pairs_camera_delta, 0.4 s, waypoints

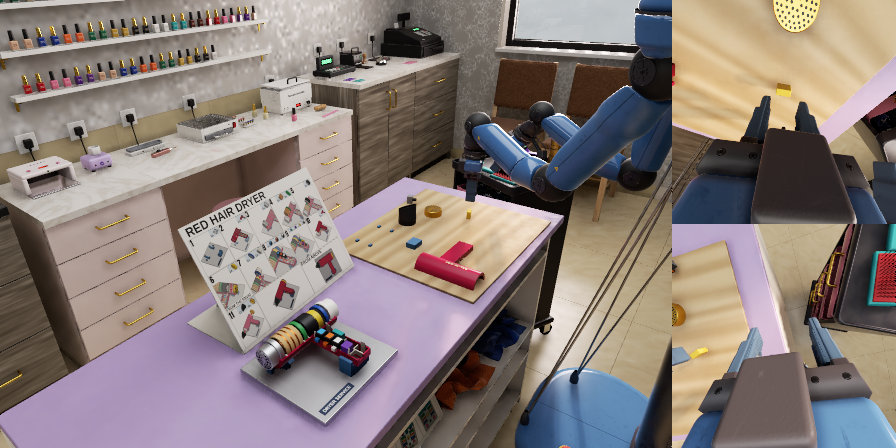R 560 -201 1676, -33 62 71, 70 -35 63, 68. L 424 -92 1542, 3 89 46, 34 -44 83, 38. Base. Camera 730, -4 -89 -46

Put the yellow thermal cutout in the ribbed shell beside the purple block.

R: position x=+0 y=+0 z=+0 | L: position x=+1 y=+41 z=+21 rotation rx=+0.2 ry=+0.0 rz=+0.0 | base forward=+0 left=+0 turn_left=+0.0
